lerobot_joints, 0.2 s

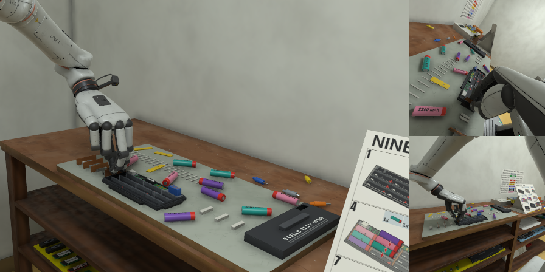R joints -30 24 96 -68 108 100, 546 121 54, -1 -11 -99, -9 -99 11, 0, tips 22 57 176, 34 74 178, 9 74 178, -14 61 80, -31 59 73. Torso joints 372. Base. Camera -110 -701 437, 74 61 -28, 64 -76 5
{"j1.pos": -30.4, "j2.pos": 24.1, "j3.pos": 95.7, "j4.pos": -68.5, "j5.pos": 108.3, "j6.pos": 100.2, "grip.pos": 0, "thumb_x.pos": 21.7, "thumb_y.pos": 56.6, "thumb_z.pos": 175.9, "index_x.pos": 33.5, "index_y.pos": 74.1, "index_z.pos": 177.6, "middle_x.pos": 9.0, "middle_y.pos": 74.3, "middle_z.pos": 178.0, "ring_x.pos": -13.9, "ring_y.pos": 60.8, "ring_z.pos": 80.1, "little_x.pos": -30.9, "little_y.pos": 59.1, "little_z.pos": 73.0, "t1.pos": 372.2, "forward.pos": 0.0, "left.pos": 0.0, "turn_left.pos": 0.0}

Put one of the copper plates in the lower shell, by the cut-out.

{"j1.pos": -30.4, "j2.pos": 24.4, "j3.pos": 96.0, "j4.pos": -68.0, "j5.pos": 107.4, "j6.pos": 101.0, "grip.pos": 0, "thumb_x.pos": 22.7, "thumb_y.pos": 67.8, "thumb_z.pos": 172.4, "index_x.pos": 32.1, "index_y.pos": 68.0, "index_z.pos": 175.4, "middle_x.pos": 8.1, "middle_y.pos": 69.2, "middle_z.pos": 175.0, "ring_x.pos": -14.9, "ring_y.pos": 60.9, "ring_z.pos": 80.4, "little_x.pos": -30.3, "little_y.pos": 59.1, "little_z.pos": 73.0, "t1.pos": 372.3, "forward.pos": 0.0, "left.pos": 0.0, "turn_left.pos": 0.0}
